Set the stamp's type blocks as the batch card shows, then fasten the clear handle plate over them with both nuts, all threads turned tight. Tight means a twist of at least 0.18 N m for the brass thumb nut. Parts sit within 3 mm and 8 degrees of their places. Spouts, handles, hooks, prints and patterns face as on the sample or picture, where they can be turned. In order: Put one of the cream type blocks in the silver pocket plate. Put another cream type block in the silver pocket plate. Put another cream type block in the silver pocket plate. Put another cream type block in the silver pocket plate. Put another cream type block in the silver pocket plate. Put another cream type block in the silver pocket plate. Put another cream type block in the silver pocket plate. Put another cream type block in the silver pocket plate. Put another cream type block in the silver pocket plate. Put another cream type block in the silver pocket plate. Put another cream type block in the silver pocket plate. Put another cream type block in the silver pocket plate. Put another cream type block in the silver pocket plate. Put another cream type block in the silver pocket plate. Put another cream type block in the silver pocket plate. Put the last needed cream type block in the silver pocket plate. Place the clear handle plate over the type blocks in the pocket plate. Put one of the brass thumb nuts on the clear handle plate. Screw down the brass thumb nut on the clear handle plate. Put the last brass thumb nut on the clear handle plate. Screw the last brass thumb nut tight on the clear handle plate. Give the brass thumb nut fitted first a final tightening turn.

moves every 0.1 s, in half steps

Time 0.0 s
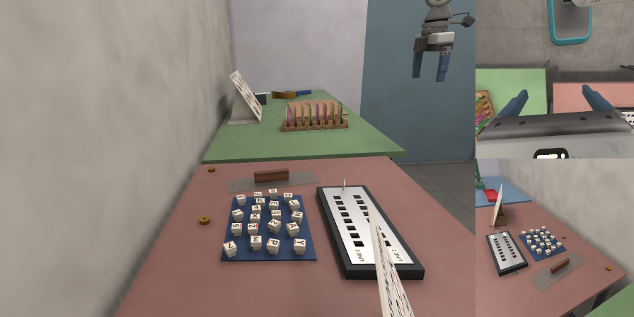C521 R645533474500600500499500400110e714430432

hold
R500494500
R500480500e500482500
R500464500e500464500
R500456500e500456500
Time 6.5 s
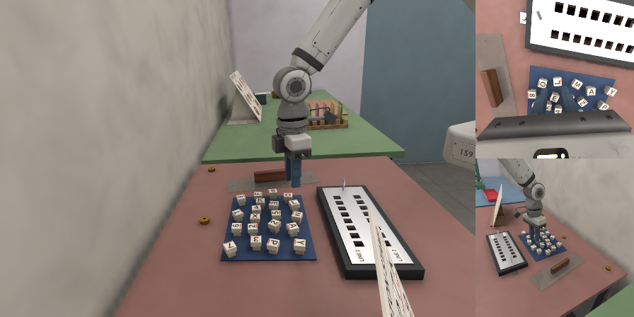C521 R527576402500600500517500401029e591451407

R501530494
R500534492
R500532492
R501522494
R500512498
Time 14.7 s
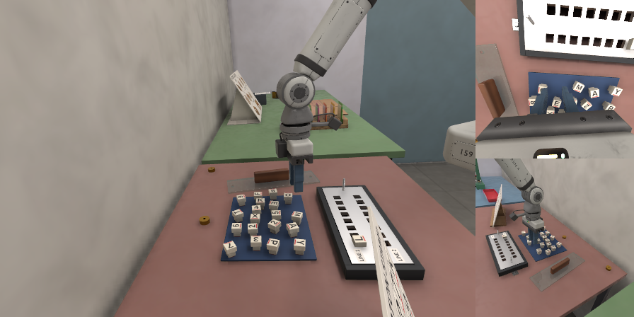C521 R528580404500600500501500400028e591452407

R473518551500550500500
R484524531502532500500
R492522515502516500500
R497512505
R500506502
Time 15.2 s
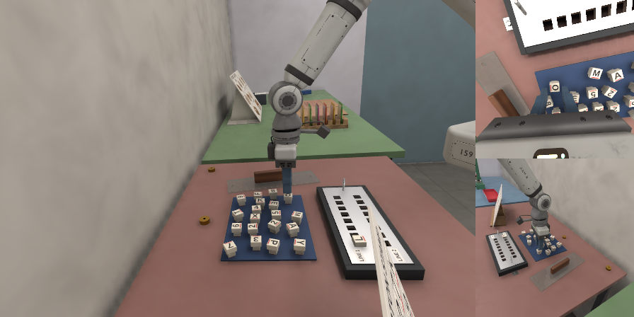C521 R525584411500600500479500402028e586457411

hold
hold
hold
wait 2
R502512500
R502524500500502500500
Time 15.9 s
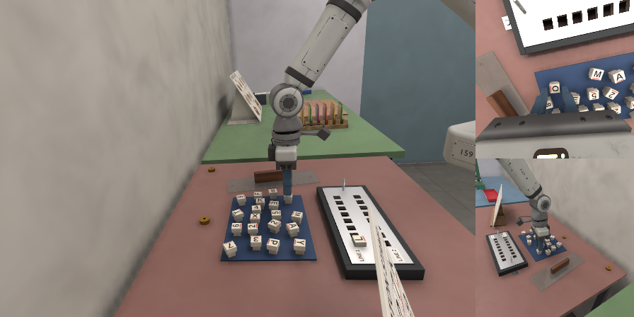C521 R525586411500600500480500402028e586458411

R500526500
R500522500
R500514498
hold
hold
R502498500500500500472
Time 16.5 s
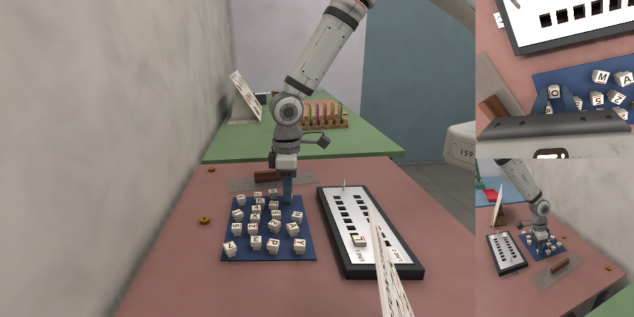C521 R525590410500600500479501402028e584460411

hold
hold
hold
hold
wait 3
R500498500
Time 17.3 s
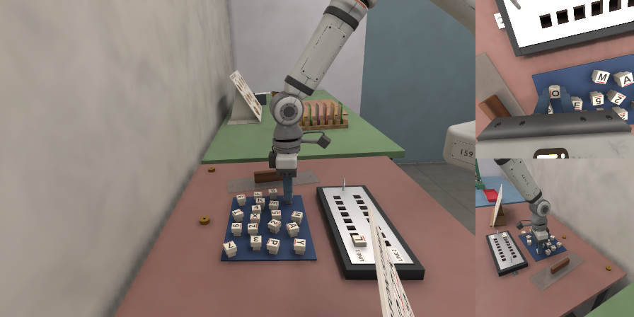C521 R525590410500600500479501402021e584460411

R500492500
R500478500
R500464500
R504446493500508500500
R513434480500518500500
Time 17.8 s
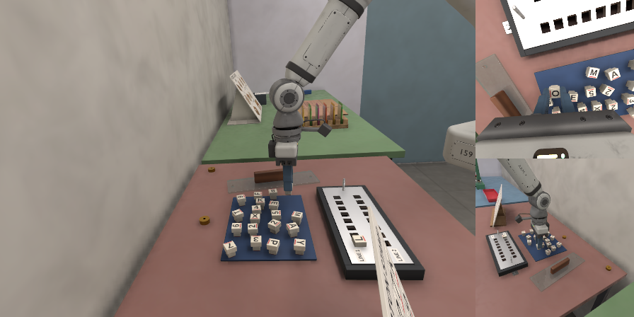C521 R525581409500600500475500403021e587456411

R527442457500540500500
R538460437500560500500
R545482422498574500500
R551494414498580500500
R554500410500584500500
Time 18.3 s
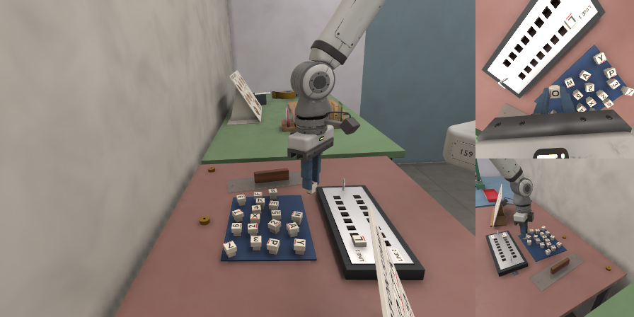C521 R537574390500600500424500435021e597446402

R554500410500586500500
R553502414498584500500
R550506419498580500500
R543520432500566500500
R531532446500552500500
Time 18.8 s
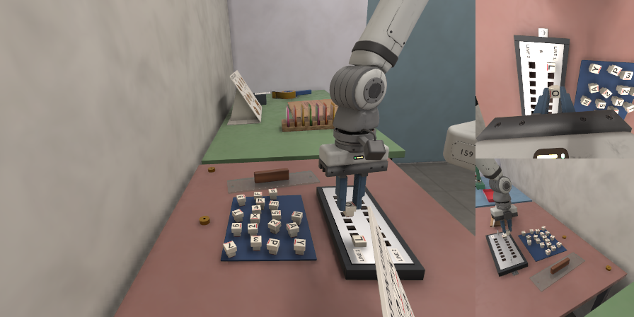C521 R550577369500600501400500499021e602444390

R518538469498532500500
R509536488
R502524499500504500500
R500512500
R500504500
